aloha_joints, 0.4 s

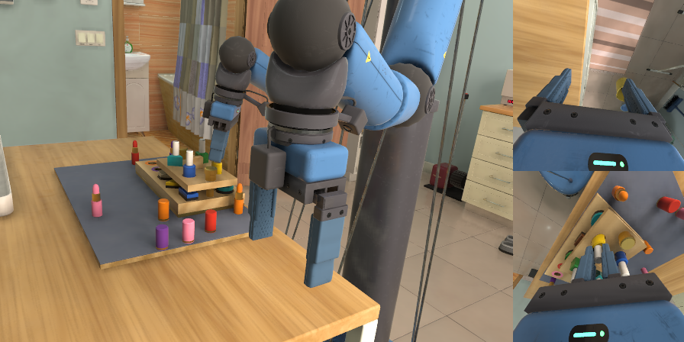R joints -30 -13 122 -9 -106 67, 330 -123 125, 12 -10 -99, 64 76 0, 16. L joints 23 21 91 1 -113 -23, 505 385 185, 0 0 -100, 0 100 0, 94. Torso joints 793. Base. Camera 761 705 409, -52 -79 -32, -85 53 7
[0.407, 0.369, 1.584, 0.011, -1.965, -0.402, 1.00, -0.521, -0.224, 2.121, -0.165, -1.853, 1.170, 0.17, 0.793, 0.000, 0.000, 0.000]

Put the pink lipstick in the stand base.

[0.407, 0.369, 1.584, 0.011, -1.965, -0.403, 1.00, -0.521, -0.220, 2.135, -0.165, -1.870, 1.167, 0.29, 0.793, 0.000, 0.000, 0.000]
